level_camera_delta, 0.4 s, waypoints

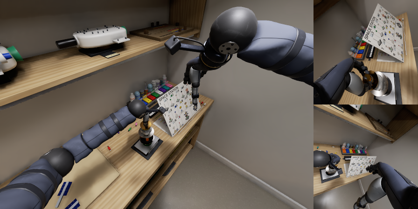R 114 247 362, 0 100 0, -3 0 100, 96, tips 15 -12 123, 21 106 124, 4 106 125, -13 107 122, -28 104 102. L -61 545 485, 0 100 -1, -1 -1 -100, 21, tips 17 -29 123, 23 -65 124, 6 -66 124, -10 -40 62, -21 -39 57. Base. Head -2 41. Camera 775, 0 65 76, 100 0 0

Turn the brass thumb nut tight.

R500500501 L499499501500552499504t500502500i500499500m500498500r500500500l500500500 B500500500
